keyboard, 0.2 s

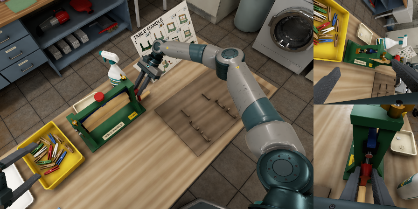R -137 880 576, -51 72 -47, -67 1 74, 27. L -455 695 166, 25 62 74, 20 -79 59, 128. Base. Camera 994, -3 87 49, 100 4 0

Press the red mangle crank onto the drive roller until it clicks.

R> d4 w4 x27
